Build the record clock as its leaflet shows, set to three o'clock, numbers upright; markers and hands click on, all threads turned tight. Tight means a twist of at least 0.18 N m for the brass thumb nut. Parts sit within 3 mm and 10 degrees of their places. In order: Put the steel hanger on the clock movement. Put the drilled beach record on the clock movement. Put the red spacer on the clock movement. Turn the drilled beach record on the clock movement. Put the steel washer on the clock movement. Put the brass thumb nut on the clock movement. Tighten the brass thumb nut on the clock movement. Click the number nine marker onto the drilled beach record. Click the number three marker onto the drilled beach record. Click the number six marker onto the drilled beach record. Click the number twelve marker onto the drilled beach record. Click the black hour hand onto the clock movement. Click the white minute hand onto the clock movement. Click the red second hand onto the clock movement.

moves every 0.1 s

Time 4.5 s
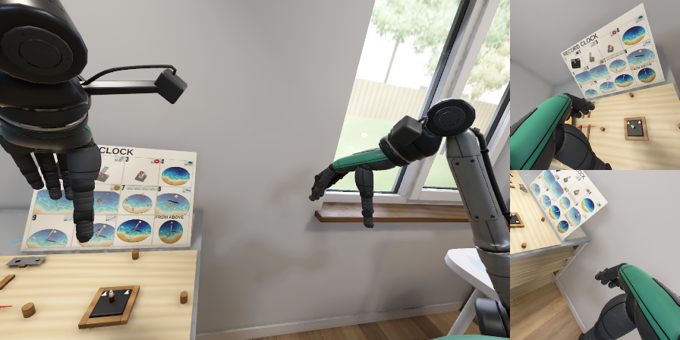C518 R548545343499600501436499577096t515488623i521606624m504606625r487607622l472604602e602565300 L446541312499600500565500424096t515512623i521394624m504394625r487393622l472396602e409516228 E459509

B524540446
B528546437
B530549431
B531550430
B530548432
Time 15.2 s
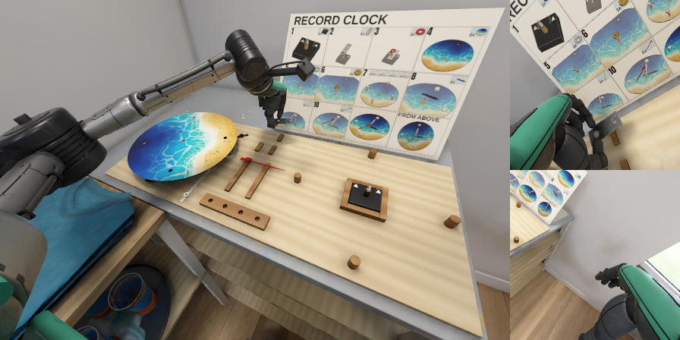C545 R624532236500600500538499592096t515488623i521606624m504606625r487607622l472604602e612556172 L507576368500600500464500407010t518471607i518437609m507456563r490459557l478459552e421542311 E523532

L525491463500472500500
L529498459499469501500
L530500458499468501500
L530500457499468501500e553493507
L530500457499468501500e555481503
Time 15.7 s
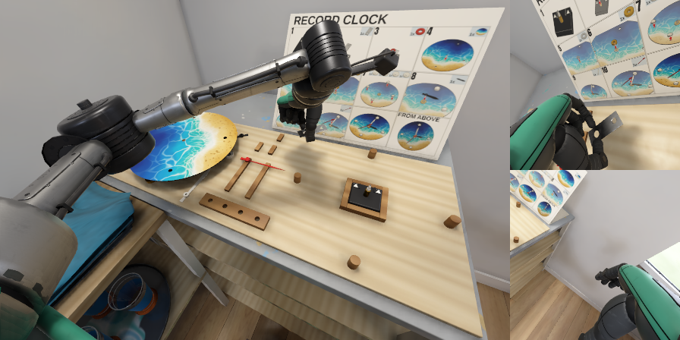C545 R624532236501600500538499592096t515488623i521606624m504606625r487607622l472604602e612556172 L522573346501600500520500402010t518471607i518437609m506455563r490458556l478458551e443541316 E523532

L531500457499468501500e555465498
L530499456499468501500e556450491
L528499457500468501500e555451484
L528499459500468501500e554461477
L526502463499471500500e549474475
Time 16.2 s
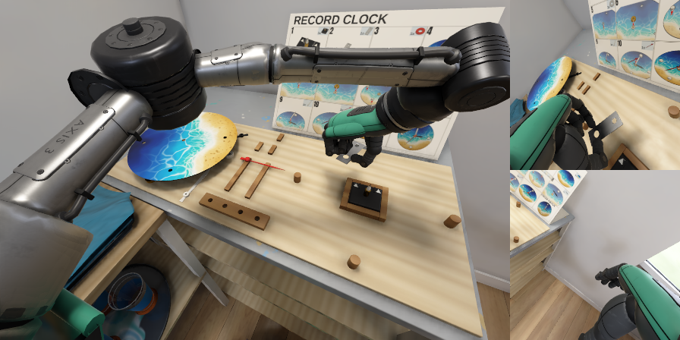C545 R624532236500600500538499592096t515488623i521606624m504606625r487607622l472604602e612556172 L538573324500600501571500430010t518471607i518437609m506455563r490458556l478458551e472519310 E523532

L521506469499476500500e538487478
L515510477499482500500e528498484
L510513485499488500500
L506511492500494500500
L502505496
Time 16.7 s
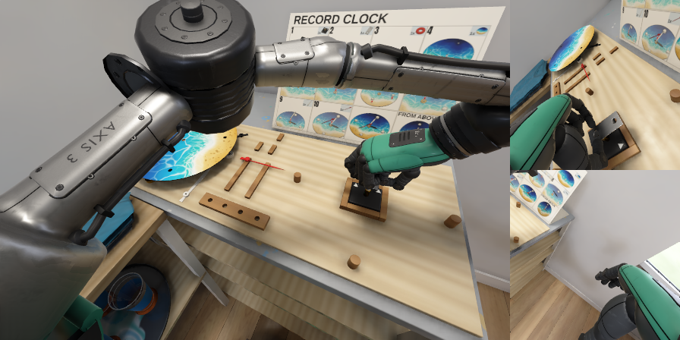C545 R624532236500600501538499592096t515488623i521606624m504606625r487607622l472604602e611556172 L545578313500600500589500454010t518471607i518437609m506455563r490458556l478458551e486518302 E523532

hold
L500499500499500499500
hold
L499502500
L497505500500502500500
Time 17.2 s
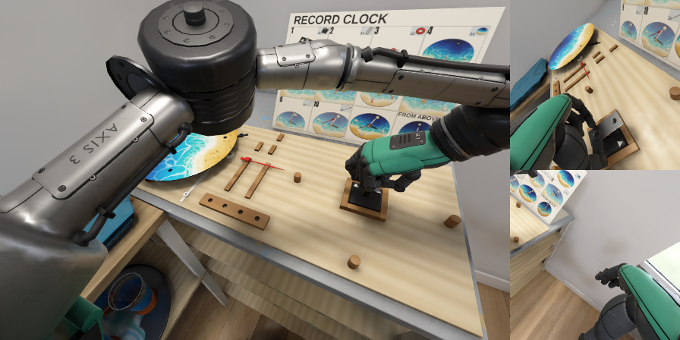C545 R624532236500600501538499592096t515488623i521606624m504606625r487607622l472604602e612556172 L545579312500600500589500455010t518471607i518437609m506455563r490458556l478458551e486519302 E523532

L497508501e496507504
L498511500e497512504
L500510500
L501505501
L500501501
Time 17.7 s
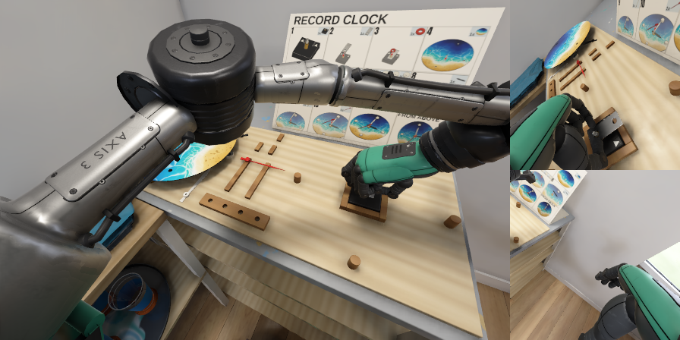C545 R624532236500600501538499592096t515488623i521606624m504606625r487607622l472604602e611556172 L545584313500600500588500453010t518471607i518437609m506455563r490458556l478458551e485522303 E523532

L498500500
L498500499
L499500498
L500500498
L501500499
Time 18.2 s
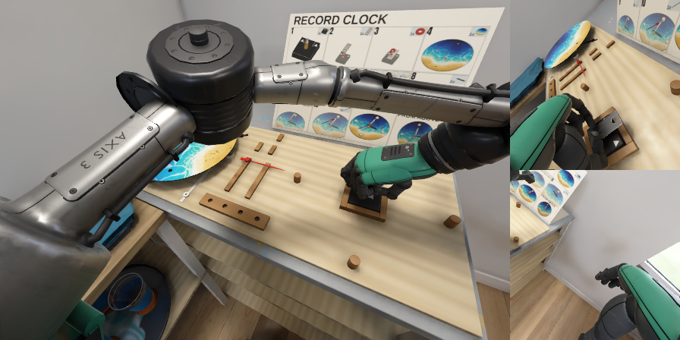C545 R624532236500600501538499592096t515488623i521606624m504606625r487607622l472604602e611556172 L545584312500600500588500453010t518471607i518437609m506455563r490458556l478458551e485523304 E523532

L502500500
L501500501
L499500501
L498500501
L498500500
